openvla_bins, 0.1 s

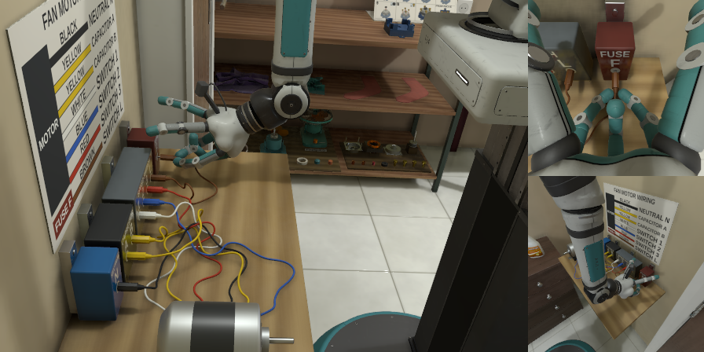R -168 -40 1001, -86 43 25, 39 27 88, 85, tips 0 -119 127, 112 -36 129, 7 9 147, 12 -17 93, -11 -4 147. Base. Camera 556, 7 -84 -53

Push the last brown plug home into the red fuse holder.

128 128 128 128 128 128 130 128 128 128 128 128 128 127 126 128 128 128 128 130 129 127 128 128 128
